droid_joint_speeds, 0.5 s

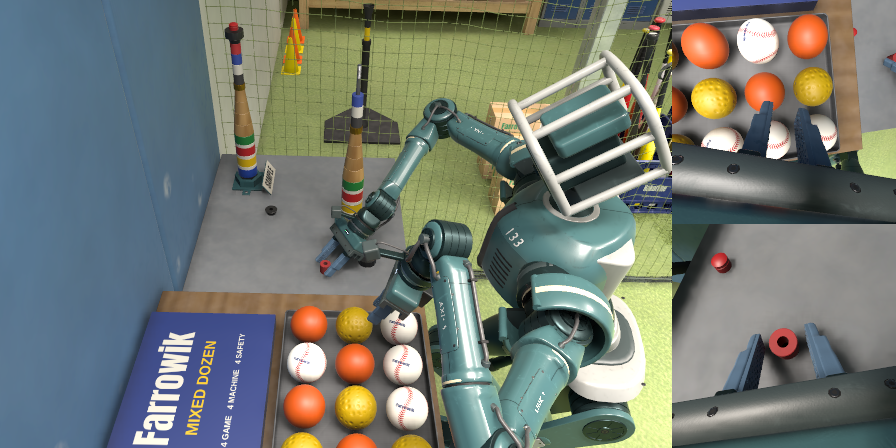R joints 90 45 -114 113 -141 35 59, 514 -96 22, 56 43 -71, 61 -79 0, 44. L joints 110 69 -66 133 104 -103 58, 345 249 294, 42 -6 -91, -13 -99 0, 24. Torso joints 201. Base. Camera 305 870 1030, 14 -74 -66, -98 -21 2

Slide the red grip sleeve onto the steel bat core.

[0.00, 0.00, 0.00, 0.00, 0.00, 0.01, 0.00, 0.99, 0.00, 0.00, 0.00, 0.00, 0.00, 0.00, 0.00, 0.78, 0.000, 0.000, 0.000, 0.000]
